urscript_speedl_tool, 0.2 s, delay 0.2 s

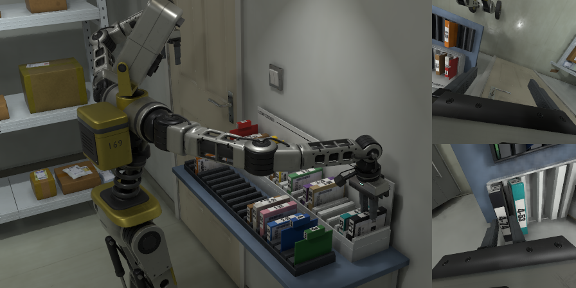R 412 802 1260, 13 99 6, -45 0 89, 25. L -203 545 2041, 0 100 0, -56 0 83, 110. Base. Camera 941, -1 41 91, 100 3 0

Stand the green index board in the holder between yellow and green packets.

speedl(in_tool([0.077, 0.012, -0.133, 0.00, 0.00, 0.00]), a=5) # right
rq_move(198) # right
speedl(in_tool([0.000, 0.000, 0.000, 0.00, 0.00, 0.00]), a=5) # left
rq_move(0) # left
set_base([0.000, 0.000, 0.00])
